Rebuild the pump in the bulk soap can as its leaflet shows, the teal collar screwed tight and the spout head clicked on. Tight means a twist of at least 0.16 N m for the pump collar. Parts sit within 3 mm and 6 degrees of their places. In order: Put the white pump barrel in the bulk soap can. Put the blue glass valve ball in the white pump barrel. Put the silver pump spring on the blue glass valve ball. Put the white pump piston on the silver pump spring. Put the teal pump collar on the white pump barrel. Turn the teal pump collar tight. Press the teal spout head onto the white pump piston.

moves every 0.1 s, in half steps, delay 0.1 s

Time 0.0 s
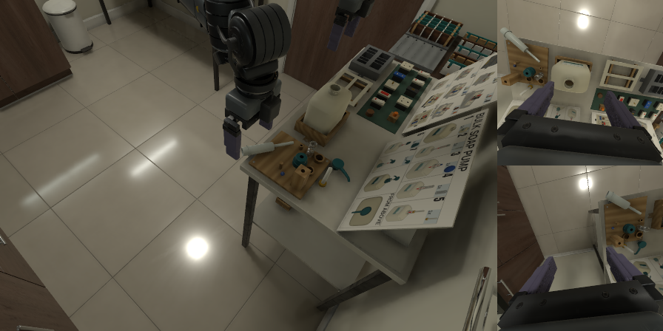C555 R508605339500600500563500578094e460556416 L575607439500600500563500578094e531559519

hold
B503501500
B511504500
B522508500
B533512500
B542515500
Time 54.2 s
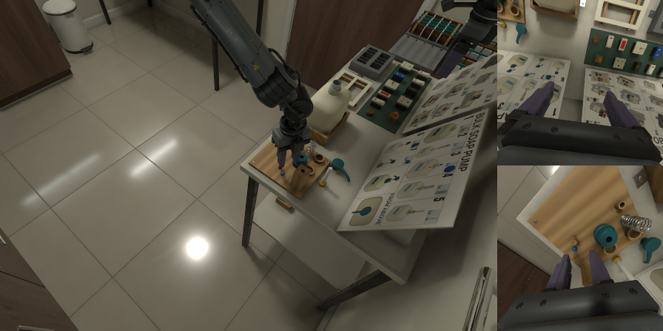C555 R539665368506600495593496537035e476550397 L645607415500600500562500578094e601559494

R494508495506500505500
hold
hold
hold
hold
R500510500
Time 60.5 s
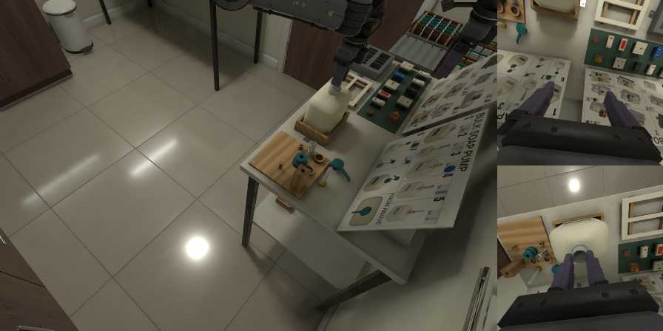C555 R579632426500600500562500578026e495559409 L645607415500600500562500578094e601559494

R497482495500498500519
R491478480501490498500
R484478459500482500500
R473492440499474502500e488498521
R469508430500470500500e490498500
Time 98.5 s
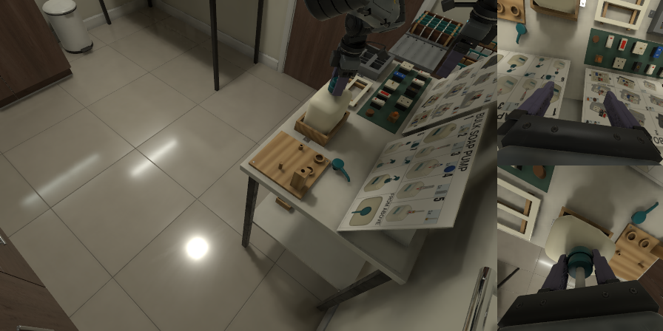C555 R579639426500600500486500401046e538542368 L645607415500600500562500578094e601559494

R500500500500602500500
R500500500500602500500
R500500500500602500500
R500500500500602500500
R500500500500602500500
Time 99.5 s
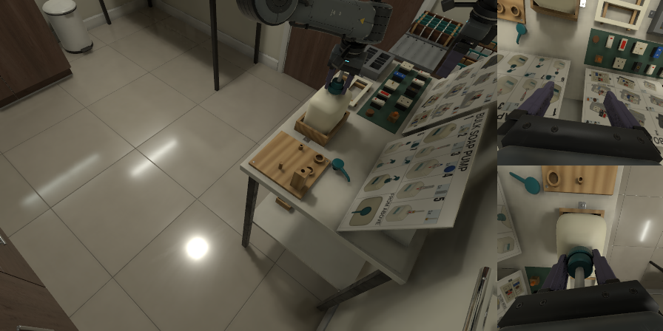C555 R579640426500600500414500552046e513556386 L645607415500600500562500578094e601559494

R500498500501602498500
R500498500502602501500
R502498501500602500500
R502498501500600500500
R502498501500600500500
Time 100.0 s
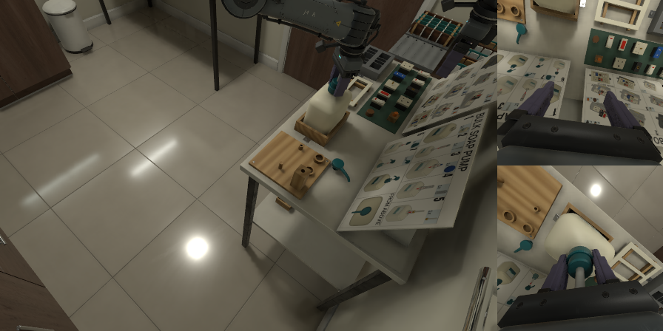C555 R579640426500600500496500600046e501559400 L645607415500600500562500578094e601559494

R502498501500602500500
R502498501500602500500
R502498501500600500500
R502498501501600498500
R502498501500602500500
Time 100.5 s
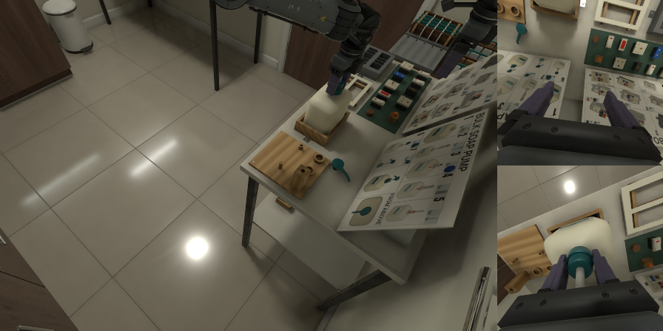C555 R579640426500600500581500559046e494559411 L645607415500600500562500578094e601559494

R502498501500602500500
R502498501501600498500
R502498501500600500500e500500526
R502498501500600500500
R502498501500602500500
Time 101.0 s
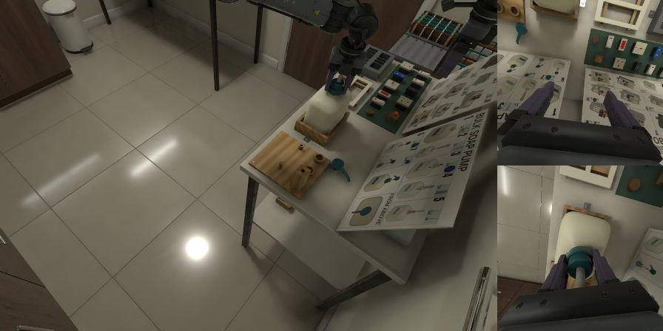C555 R579640426500600500594500465046e493559419 L645607415500600500562500578094e601559494

R502498501500602500500
R502498501500600500500e511500534
R502498501500600500500
R502498501500600500500
R502498501500602500500e523496551
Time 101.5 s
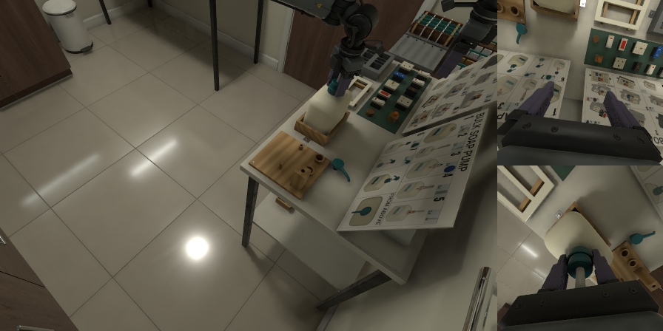C555 R579640426500600500522500403046e495559429 L645607415500600500562500578094e601559494

R504498501501602498500
R504498501501600498500e532490563
R503498500500594500500
R501498498500560500500
R503498500500522500506
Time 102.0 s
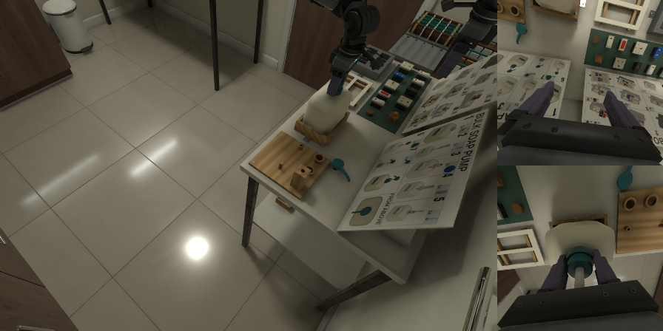C555 R579640426500600500437500423047e503557446 L645607415500600500562500578094e601559494

hold
hold
hold
hold
hold
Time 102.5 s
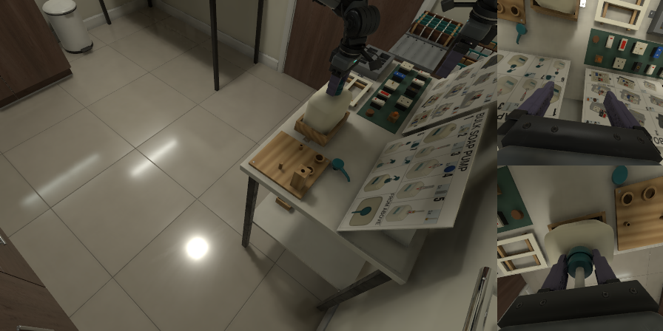C555 R579640426500600500434500425046e504556448 L645607415500600500562500578094e601559494

hold
R504498498500500500516
hold
hold
hold
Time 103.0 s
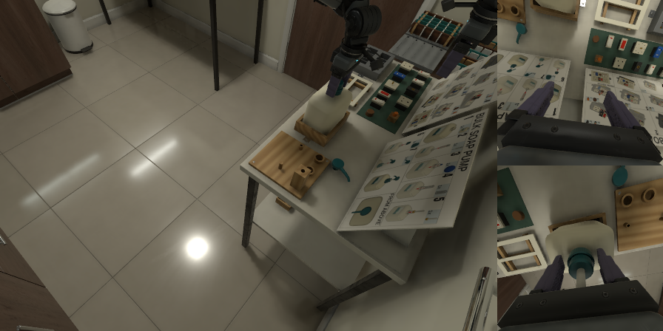C555 R579640426500600500434500425062e504556447 L645607415500600500562500578094e601559494

hold
hold
R500500500500464500500e483506474
R500500500500426500500
R497500498500416500500e469512442
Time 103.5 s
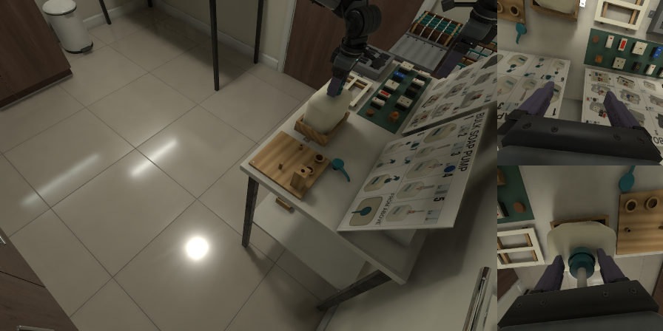C555 R579640426500600500450500414062e503557445 L645607415500600500562500578094e601559494

R500500500501414498500
R500500500501414498500
R500500500500414500500
R500500500500414500500
R500500500500416500500e483500461
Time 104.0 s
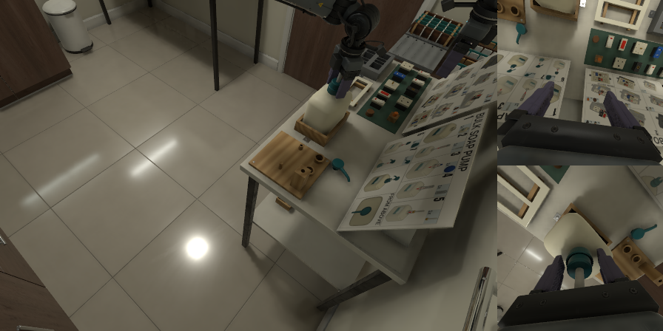C555 R579640426500600500531500405062e496559431 L645607415500600500562500578094e601559494

R500500500501416498500
R500498500501422498500
R499488502500452500500
R500476500
R501456498
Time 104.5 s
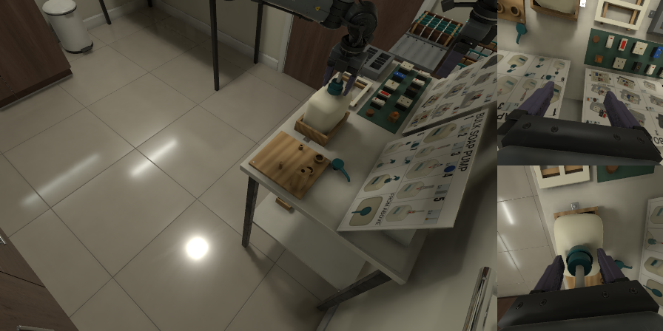C555 R579638426500600500581499441062e493559421 L645607415500600500562500578094e601559494

R502438501
R500430500
R500430497502498501500
R501432486502490501500
R504442472500484500500
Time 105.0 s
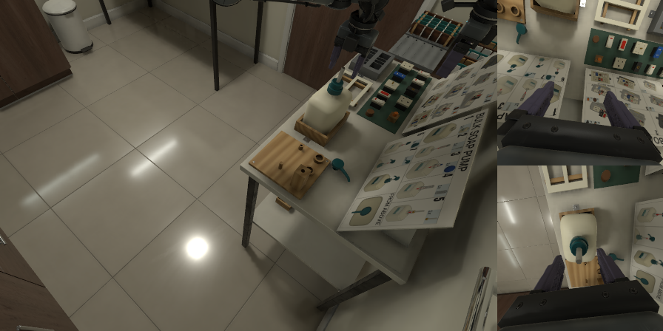C555 R579620425500600500582500442062e491559413 L645607415500600500562500578094e601559494

R507470449500476500500
R508500432500468500500
R509528428500464500500
R508546425499464502500
R507556427499464502500
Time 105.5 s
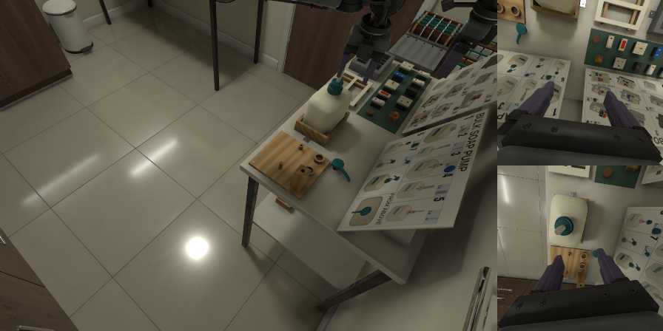C555 R581619409500600501595500467062e491559417 L645607415500600500562500578094e601559494

R507562429498464499500
R507566437498464499500
R507568439500466500500
R507572442500466500500
R507576447498464499500e534508470
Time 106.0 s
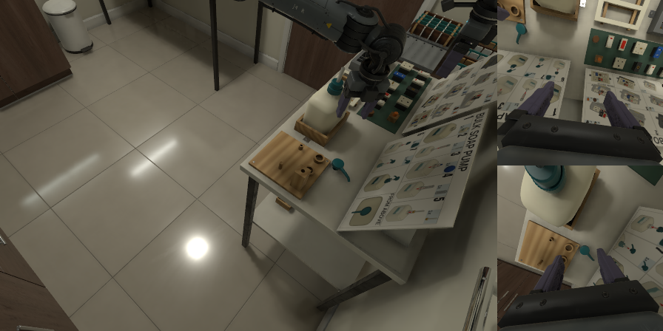C555 R583637391500600501600500501062e501561424 L645607415500600500562500578094e601559494

R504578452498464499500
R503580457498466499500
R506580467500466500500
R503576474500468500500
R501556483498476499500
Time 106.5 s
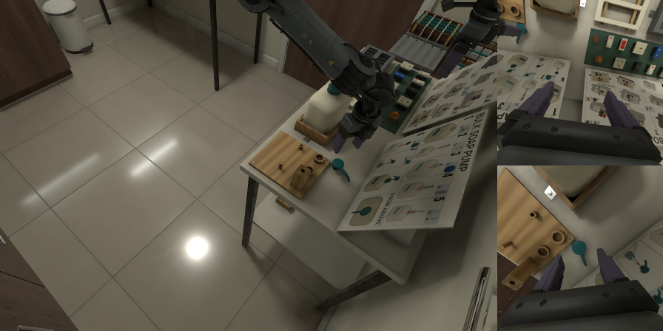C555 R585660379499600500594500535062e511562414 L645607415500600500562500578094e601559494

R498536493500486500500
R500518500501494498500
hold
R500500500500500500500
hold
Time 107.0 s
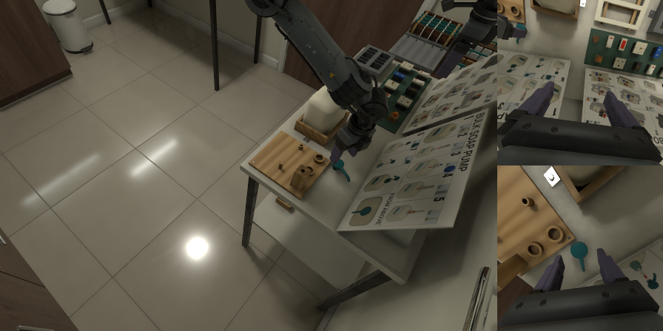C555 R584667378500600500590500544062e516562409 L645607415500600500562500578094e601559494

hold
R497510500
R497520500
R499530502
R500538500
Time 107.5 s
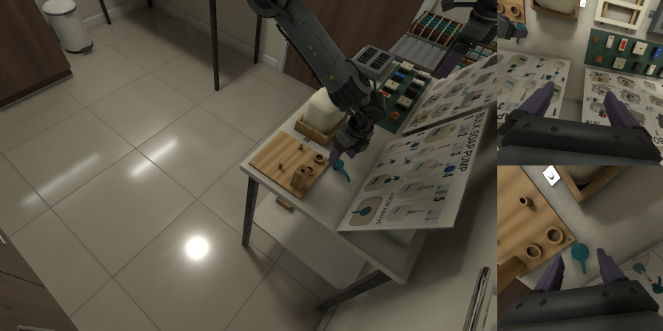C555 R584670378500600500590500544062e517561408 L645607415500600500562500578094e601559494

R500536500
R501528498
R500518500
R500510500
hold
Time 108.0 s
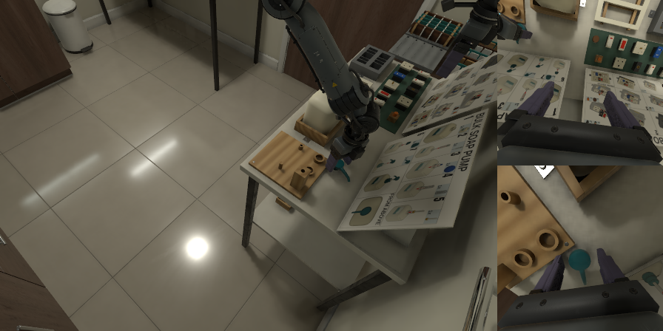C555 R584678378500600500590500544062e524560405 L645607415500600500562500578094e601559494

hold
R500500500500500500469
hold
hold
hold
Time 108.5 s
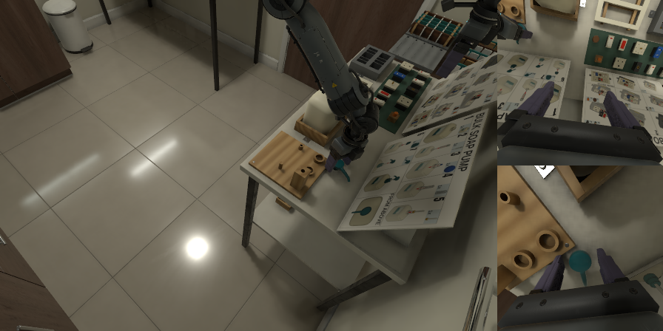C555 R584678378500600500590500544062e525560405 L645607415500600500562500578094e601559494

hold
hold
hold
hold
R500500500500500500492
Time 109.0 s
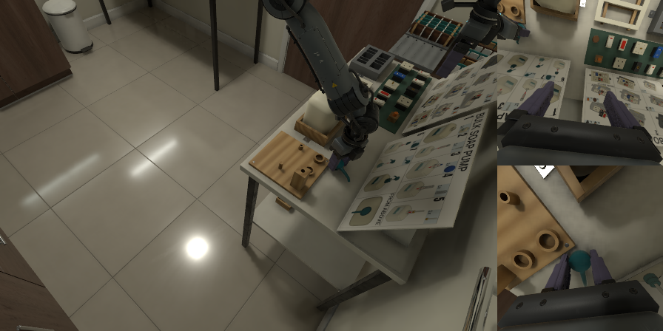C555 R584678378500600500590500544038e525560405 L645607415500600500562500578094e601559494

hold
hold
hold
hold
hold
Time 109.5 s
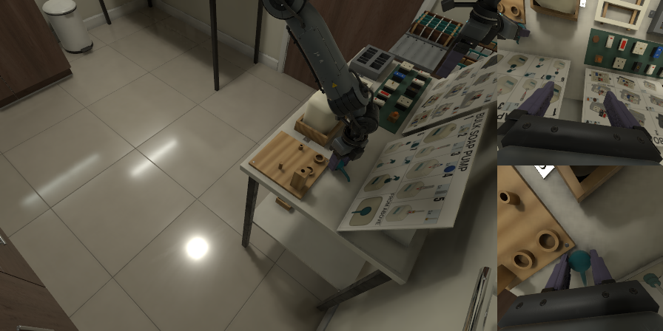C555 R584678378500600500590500544038e525560405 L645607415500600500562500578094e601559494

hold
R500490500
R500480500
R500464500500498500500
R500448500497496500500
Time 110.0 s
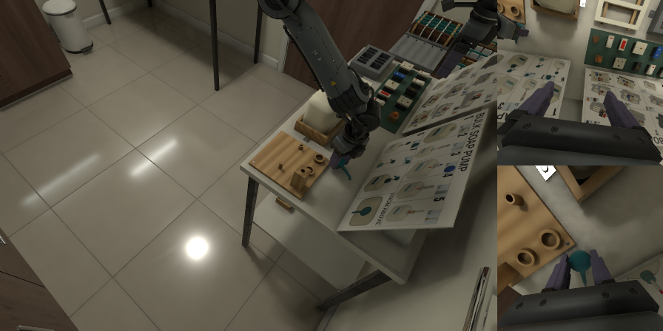C555 R584675378500600500590500544038e523561406 L645607415500600500562500578094e601559494

R498436503496488502500
R497430508496480502500
R499424514495474503500
R497422520492468504500
R496422528492466504500
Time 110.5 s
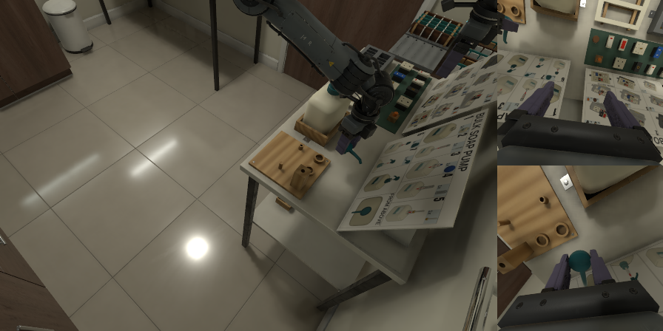C555 R584655380499600495581504559038e509561409 L645607415500600500562500578094e601559494

R496424535495466503500
R496426540496466505500
R494428543496466505500
R496430548498466503500
R495432552500466503500
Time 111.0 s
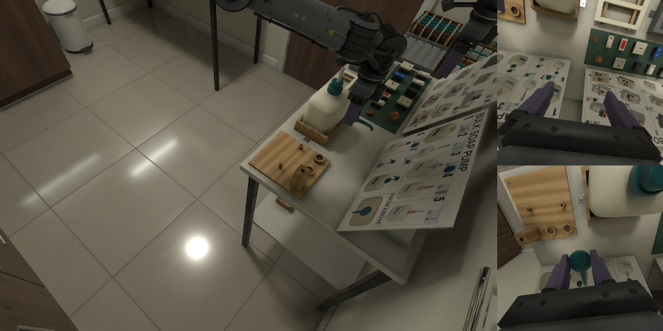C555 R582634391498599490558509581038e497560409 L645607415500600500562500578094e601559494

R495434555502466504500
R495436558503468502500
R494440562503468502500
R494444566503468502500e495498539
R494452569506468502500e497498546
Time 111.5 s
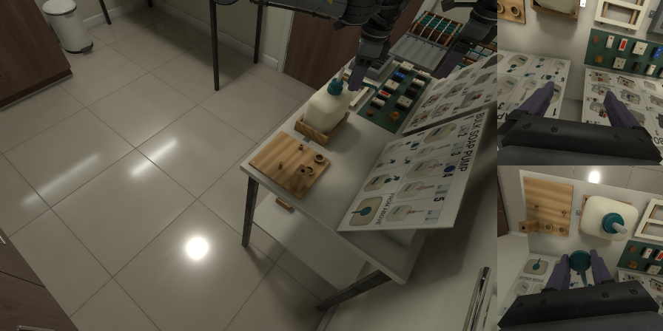C555 R581616407500600491529509595038e492559415 L645607415500600500562500578094e601559494

R494462569509468502500e495498545
R494482566509470502500e496498535
R494502559507472501500e495498522
R496514540507478501500e499498512
R497516523506480499500e499498507
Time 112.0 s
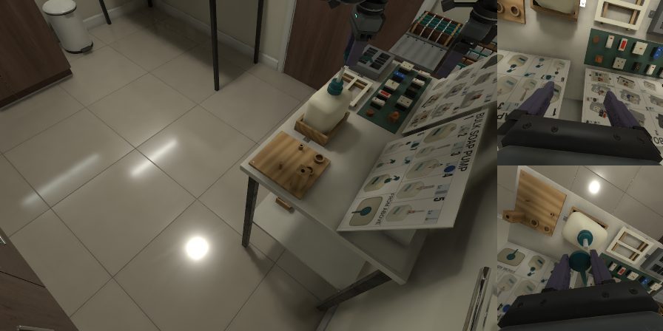C555 R579611424500600498501502600038e491559424 L645607415500600500562500578094e601559494

R500510510503452500500
R500504503500418500500
R500502500500402500500
R500500500499400502500
R500500500499400502500
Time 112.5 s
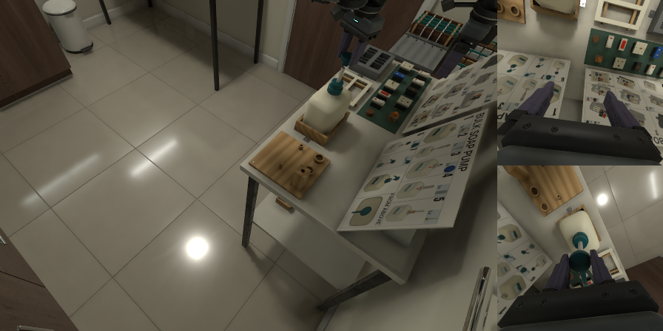C555 R579613426501600500439500580038e492558428 L645607415500600500562500578094e601559494

R501498498500400500500
R500500500500400500500
R500500500499400502500
R501500498499400502500
R500500500500398500500e509500515
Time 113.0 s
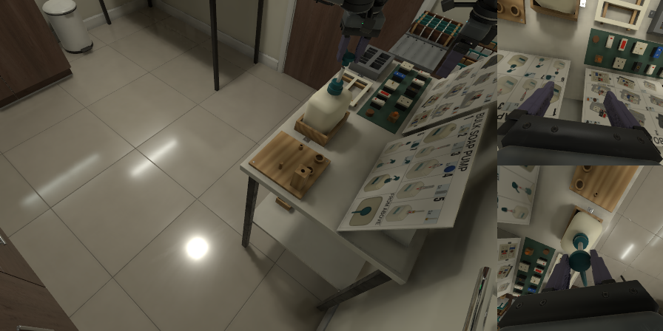C555 R579613426500600500400500495038e497558435 L645607415500600500562500578094e601559494

R499500502500398500500e500500503
R498500499500406500500e497500498
R500500500500444500500
R500500500500482500500
hold
